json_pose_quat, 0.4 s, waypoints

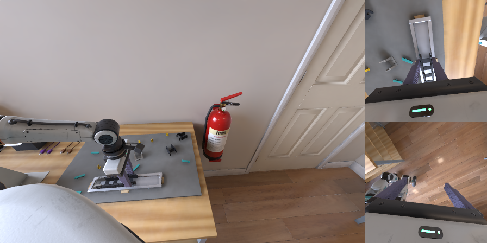R 341 -377 294, 0 0 -100, 0 -100 0, 128. L 272 382 46, 0 0 -100, -81 -58 0, 39. Base. Head 31 37. Camera 144 45 558, 68 42 -60, 52 -85 0
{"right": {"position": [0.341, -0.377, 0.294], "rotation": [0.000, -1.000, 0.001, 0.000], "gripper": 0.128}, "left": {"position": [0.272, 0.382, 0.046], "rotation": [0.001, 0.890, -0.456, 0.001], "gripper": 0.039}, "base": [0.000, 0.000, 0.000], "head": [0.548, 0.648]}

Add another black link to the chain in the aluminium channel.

{"left": {"position": [0.272, 0.382, 0.040], "rotation": [0.000, 0.890, -0.456, 0.001], "gripper": 0.030}}
